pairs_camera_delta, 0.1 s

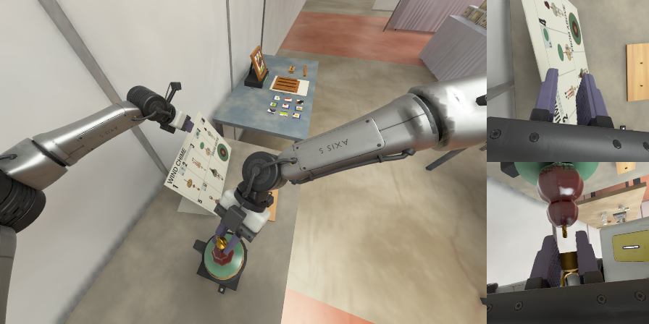R -37 167 347, -47 85 21, 78 52 -35, 21. L -213 -135 602, 25 12 96, 89 37 -28, 25. Base. Camera 749, 0 -61 -79

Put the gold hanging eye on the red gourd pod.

R: position x=-6 y=+9 z=+6 rotation rx=-1.0 ry=+3.3 rz=+1.9 grip=-9 | L: position x=+0 y=+0 z=+0
